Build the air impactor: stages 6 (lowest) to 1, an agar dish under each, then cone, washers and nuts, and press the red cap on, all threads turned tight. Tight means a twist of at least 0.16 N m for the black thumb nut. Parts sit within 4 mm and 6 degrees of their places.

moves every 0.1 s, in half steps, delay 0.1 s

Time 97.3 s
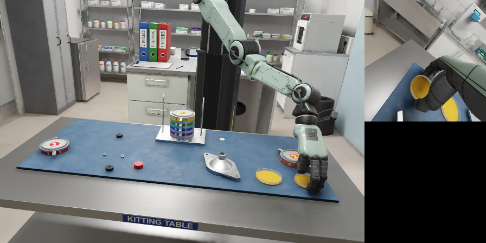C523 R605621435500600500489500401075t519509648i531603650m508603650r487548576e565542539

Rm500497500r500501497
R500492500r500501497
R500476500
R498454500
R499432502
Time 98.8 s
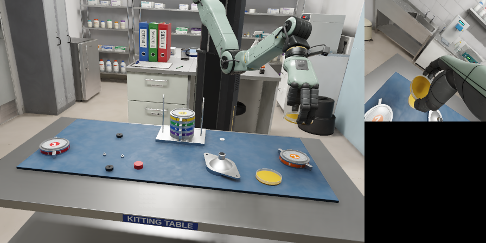C523 R590570446501600499489499401075t519509648i531603650m508603650r487549572e557553545

R416476560
R414488561
R412498561
R413504563
R415506563t501506500r500501499
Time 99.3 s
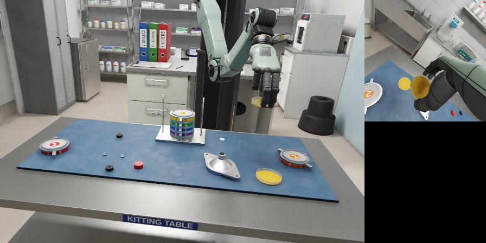C523 R567566463501600499489499401075t519509648i531603650m508603650r487549572e546564554

R415508563
R412508561
R412506561
R414506561
R415508563
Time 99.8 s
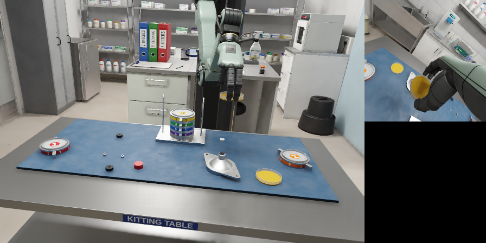C523 R543567480501600499489499401075t520509648i531603650m508603650r487550571e534574566

R413508563500502502500
R413506563
R414506561
R414508561
R418518558
